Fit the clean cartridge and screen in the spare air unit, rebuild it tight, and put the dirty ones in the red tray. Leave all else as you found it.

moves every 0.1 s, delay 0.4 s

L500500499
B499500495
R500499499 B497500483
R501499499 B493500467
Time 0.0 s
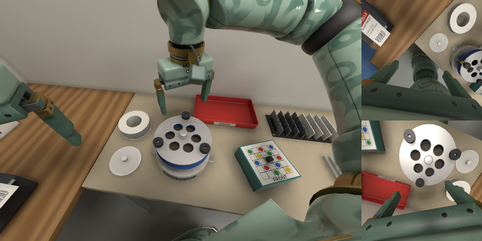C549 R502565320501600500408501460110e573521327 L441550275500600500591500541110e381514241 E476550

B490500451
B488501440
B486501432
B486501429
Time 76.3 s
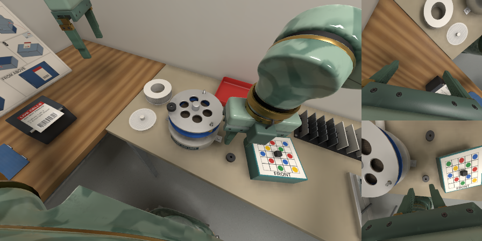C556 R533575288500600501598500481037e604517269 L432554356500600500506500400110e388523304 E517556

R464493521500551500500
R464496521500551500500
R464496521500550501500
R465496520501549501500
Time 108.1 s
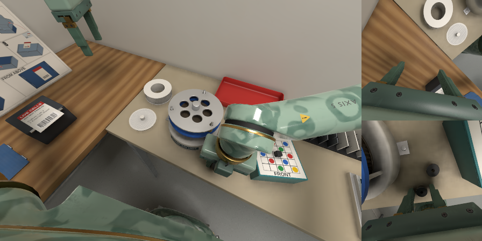C556 R525600278500600500593500462037e596527277 L433555355500600500506500400070e388523304 E517556

R544476521 L551506472
R548483522500500500500 L551506472
R549488523 L551506471
R550489523 L551506471
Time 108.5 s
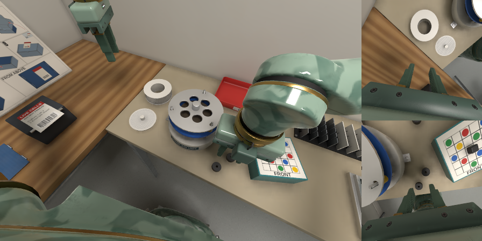C556 R530584281500600500593500462037e603516270 L449557347500600500507500400037e393521308 E517556

R550488524501500500500 L552506471
R550489524 L552506471
R550489523 L551507471
R550489523 L550507472e548499510
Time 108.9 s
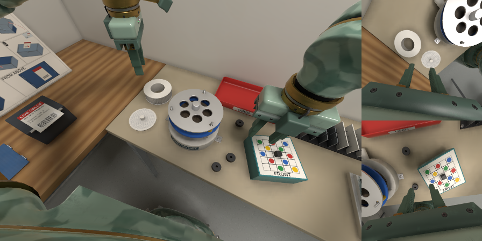C556 R552575291499600500593501462037e615513256 L473560334499600500506500400037e405518315 E517556

R550488524e502493491 L545506475
R550489524 L537504480
R543490521 L523502487
R534492517 L510501494
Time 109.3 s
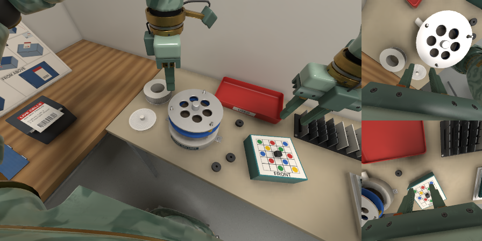C556 R573570301499600500593501462037e621513246 L494563322499600500506500400037e423514320 E517556

R522495511
hold
hold
hold
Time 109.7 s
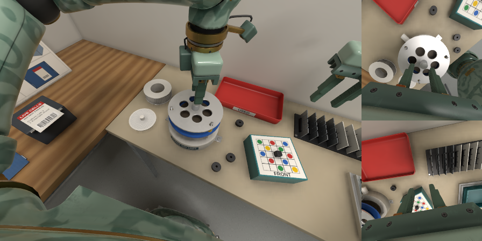C556 R591566309499600500592501462037e622511244 L509565314499600500506500400037e439513322 E517556

R500500500
hold
Le500488496
L500499499e499479493
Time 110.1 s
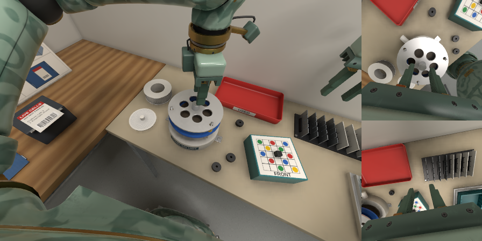C556 R599564313499600500592501462037e621510244 L510565313500600500506500400037e439513322 E517556

Re500500499 Le500475491
Le500478491
L500499500500499500500
hold
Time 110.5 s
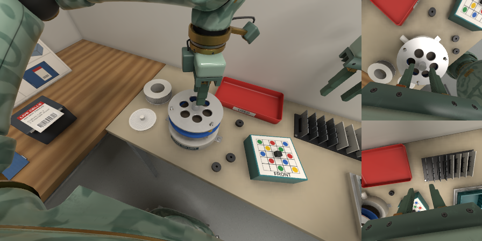C556 R599564313500600500592500462037e621510244 L510565313500600500506500400037e439512321 E517556

hold
hold
hold
L497509497501501500500
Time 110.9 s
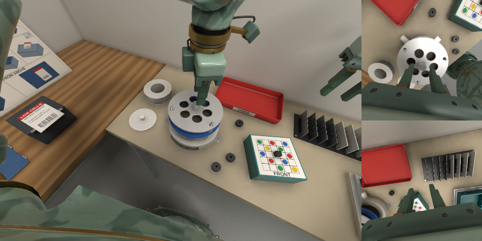C556 R599564313500600500592500462037e621510244 L510565313500600500507500400037e439504318 E517556

L494518496
L495522498
L498519499
L500512499
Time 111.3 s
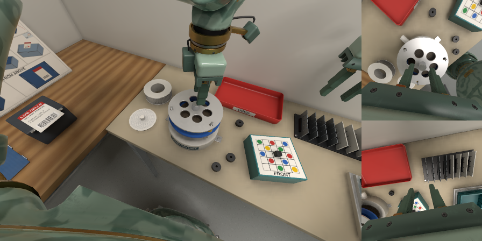C556 R599565313500600500592500462037e621510244 L510565313500600500507500400037e439504318 E517556

L500504499
hold
hold
L500499500500500500470
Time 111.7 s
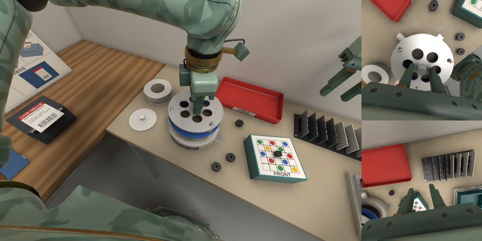C556 R599565313500600500592500462037e621510244 L509574312500600500506500400037e438508320 E517556

hold
hold
hold
hold
hold
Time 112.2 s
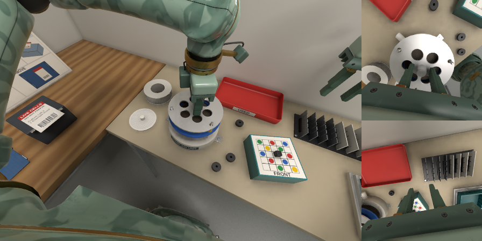C556 R599565313500600500592500462037e621510244 L509575312500600500506500400037e438509321 E517556

L500487500
L500476501
L500476508
L501483519
L502490533500501500500
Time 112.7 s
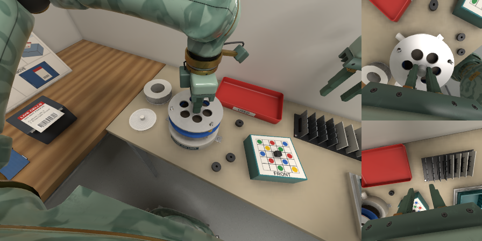C556 R599565313500600500592500462037e621510244 L509574312500600500506500400021e438509321 E517556

L503495545
L503497551501501499500
L503498552501501499500
L503498553501502500500
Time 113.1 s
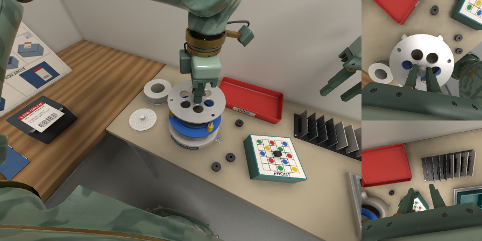C556 R599564313500600500592500462037e621510244 L509566316500600500506500400021e438505319 E517556

L503501552
L503509550501501500500
L503519545
L502533534
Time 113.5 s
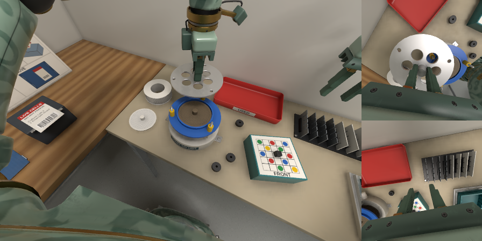C556 R599565313500600500592500462037e621510244 L511565337500600500504500400021e440510321 E517556

L502544521501501500500
L501550510
L501551503
L500544500
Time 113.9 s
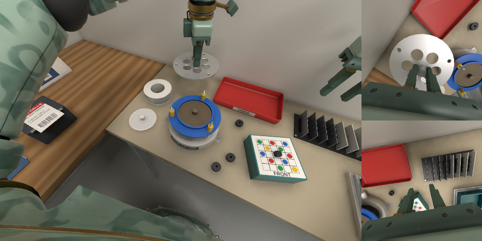C556 R599565313500600500592500462037e621510244 L512569358500600499503499400021e449517322 E517556

L500535499
L500523499
L500513499
L500505499
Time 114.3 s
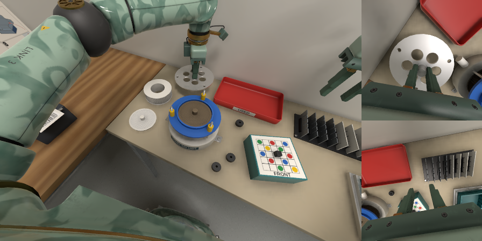C556 R599565313500600500592500462037e621510244 L512590364500600500502500400021e452530324 E517556

hold
hold
L500501499
L500502499
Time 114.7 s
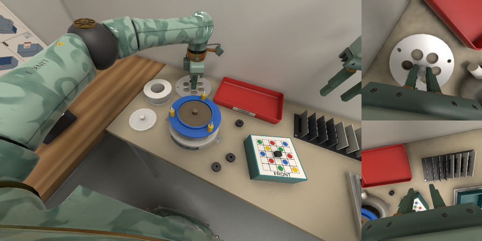C556 R599565313500600500592500462037e621510244 L512601364500600500502500400021e453537324 E517556

L500499499
hold
hold
hold
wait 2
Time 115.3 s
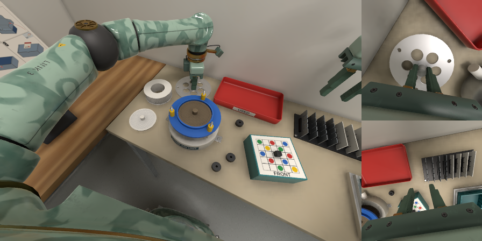C556 R599565313500600500592500462037e621510244 L513601364500600500502500400021e453537324 E517556

L500499500500500500516
L500499500501500500500
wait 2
L500498499
L500485499
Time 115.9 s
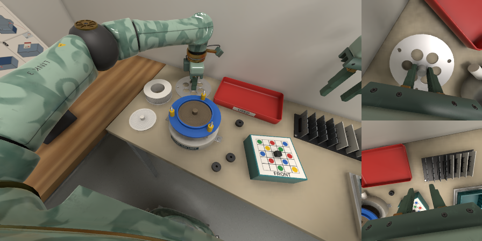C556 R599565313500600500592500462037e621510244 L512601364500600500502500400026e453537324 E517556

L500470497
L500458492500503500500
L500452486500506500493
L502454477500510500500
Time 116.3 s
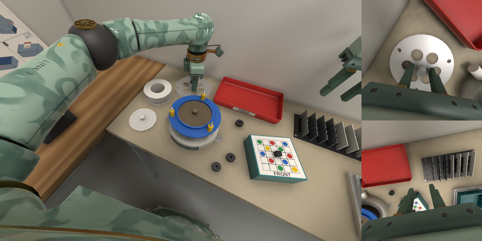C556 R599565313500600500592500462037e621510244 L513601364500600500502500400037e453537324 E517556

L503459467499515500500
L504468458499519500500
L504475452499521500500
L504483449500523501500
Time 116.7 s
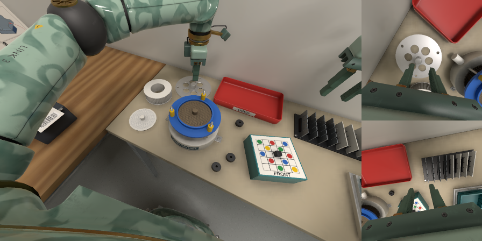C556 R599565313500600500592500462037e621510244 L513585361500600501498501400037e450528324 E517556

L505488447500524501500
L505490446499525501500
L505491445499525501500
L505491445499525500500
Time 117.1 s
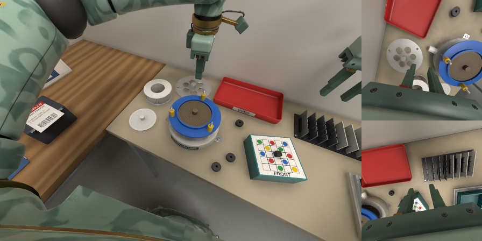C556 R599565313500600500592500462037e621510244 L514571345501600501473501404030e445520323 E517556

L505491446499524500500
L505494450499523501500
L504499455499520501500
L503509469499514500500
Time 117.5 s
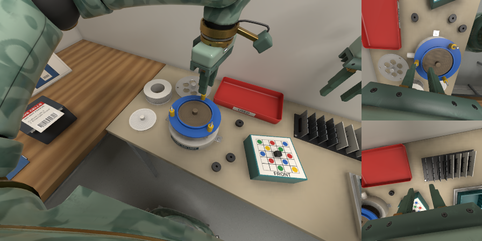C556 R599565313500600500592500462037e621510244 L516566320500600502437501422030e444516323 E517556

L502518483499507500500
L501515493499503500500
hold
hold
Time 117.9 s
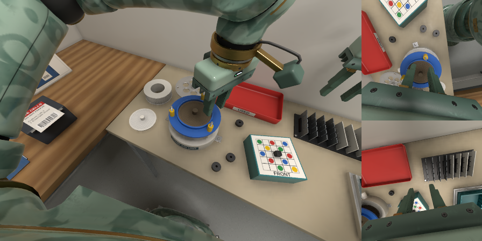C556 R599565313500600500592500462037e621510244 L518564302500600501418501443030e449513321 E517556

hold
L499513500
L499526500
L499528500
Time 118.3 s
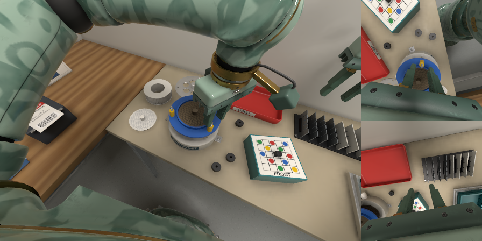C556 R599565313500600500592500462037e621510244 L519569298500600500414500449030e451517322 E517556

L500522500
L500512500
hold
hold
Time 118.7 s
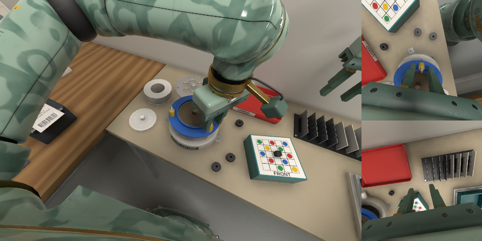C556 R599565313500600500592500462037e621510244 L518576298500600500414500449030e451521323 E517556

L500499499500500500477
hold
hold
hold
hold
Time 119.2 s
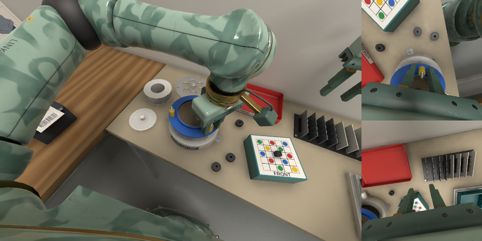C556 R599565313500600500592500462037e621510244 L518581298500600500414500449030e451525324 E517556

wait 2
L500487500
L500473499
L500465499
L499466500
L496475507
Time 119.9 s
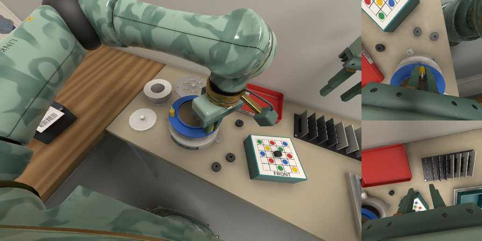C556 R599565313500600500592500462037e621510244 L519580298500600500414500449013e451525324 E517556

L492487516
L487501529
L482511540
L480518546500501500500
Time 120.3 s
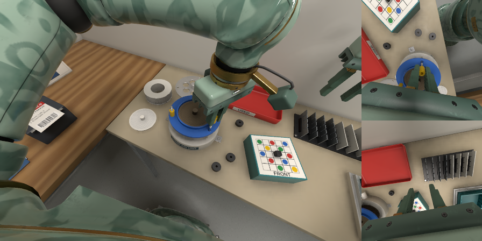C556 R599565313500600500592500462037e621510244 L518568298500600500414500449013e451515322 E517556

L479519547501501500500
L479518548
L479518548
L479518548501501500500
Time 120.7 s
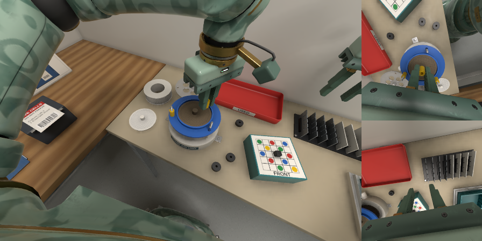C556 R599565313500600500592500462037e621510244 L513567310500600500414500449013e443518323 E517556

L479518547
L479518547
L480518547
L480518548
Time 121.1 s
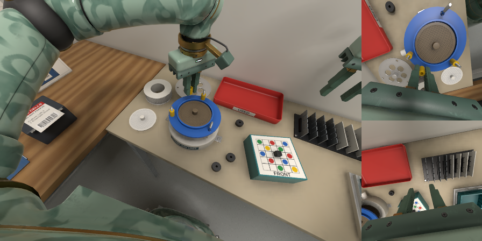C556 R599565313500600500592500462037e621510244 L506574327500600500414500450013e433527325 E517556

L480518548501501500500
L480517547
L480517547
L481517546
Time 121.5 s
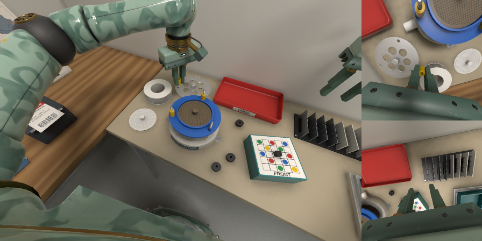C556 R599565313500600500592500462037e621510244 L496583350500600500413500450013e429536325 E517556

L483517543501501499500
L487518532501501500500
L493517518
L498514508
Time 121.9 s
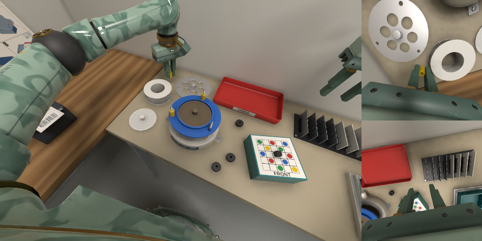C556 R599565313500600500592500462037e621510244 L487591371500600499413500451013e432542325 E517556

L501510502
L501505500
hold
hold
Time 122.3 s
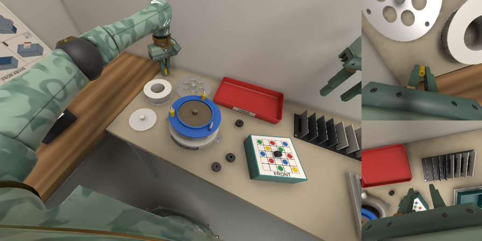C556 R599565313500600500592500462037e621510244 L481599384500600499412500452013e441545325 E517556

L500500500500500500517
hold
hold
L500499499
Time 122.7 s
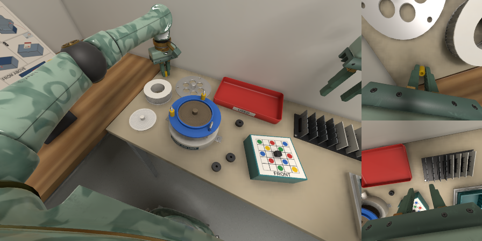C556 R599565313500600500592500462037e621510244 L481602385500600500412500452013e442547325 E517556

L502493495500502500500
L506483490500505500500
L512476480500509500500
L519475468500515500500
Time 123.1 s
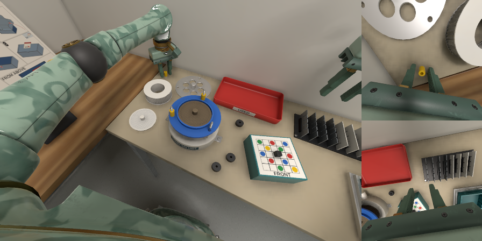C556 R599565313500600500592500462037e621510244 L481602385500600500412500452030e442547324 E517556

L523476461500519500500
L525476458500520500500
L526475457499520500500
L526475457499520500500
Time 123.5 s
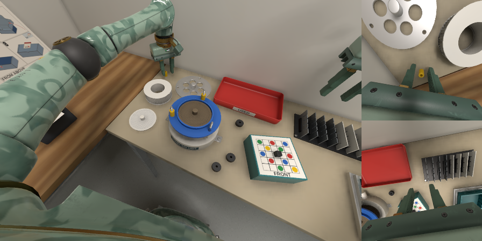C556 R599565313500600500592500462037e621510244 L484597381500600500409500458030e439545325 E517556

L526475457499521500500
L526475457499520500500
L526476457499520500500
L526476457499521500500
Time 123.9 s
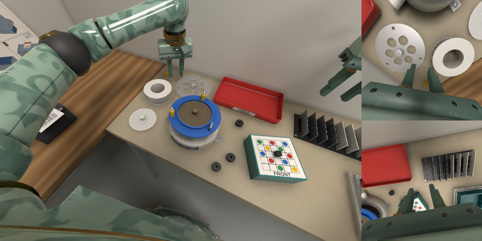C556 R599565313500600500592500462037e621510244 L495585362500600501401500489030e434542325 E517556

L526476458499520500500
L525477460500519500500
L520485467500515500500
L513498478499510500500
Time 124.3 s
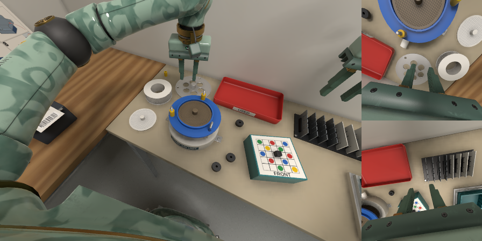C556 R599565313500600500592500462037e621510244 L505576346500600501401500515030e437536325 E517556

L507504488499506500500
hold
L500500499
hold
